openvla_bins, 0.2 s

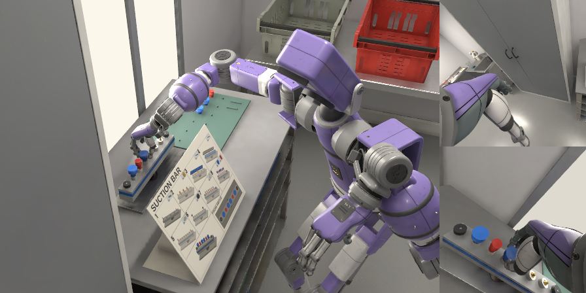R -263 27 1781, 0 79 62, -94 -22 27, 22, tips 15 28 124, 24 65 125, 6 65 125, -10 43 56. L 215 212 1042, 0 79 62, 87 -31 39, 96, tips 15 12 123, 21 -106 124, 4 -106 125, -13 -107 122. Base. Camera 2033, 0 -79 -62

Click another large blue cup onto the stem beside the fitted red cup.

128 131 130 128 128 128 18 128 128 128 128 128 128 128 128 128 128 128 128 128 128 128 128 128 128 255 128 128 128 128 128 128 128 128 128 128 128 128 128 128 128
